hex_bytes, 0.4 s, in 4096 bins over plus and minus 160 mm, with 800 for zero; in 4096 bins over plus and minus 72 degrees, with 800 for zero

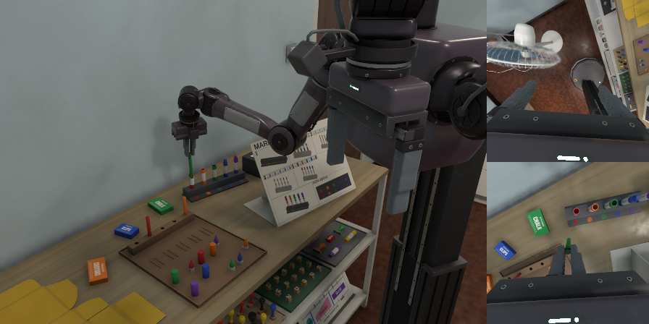R -196 622 1342, -8 99 15, 87 0 49, 10. L 135 231 428, 0 100 0, -34 0 94, 110. Base. Camera 1647, -1 44 90, 100 1 0

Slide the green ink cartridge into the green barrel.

B2CC8083578E7FDA83FFF7FE8047FE800800800000800800800
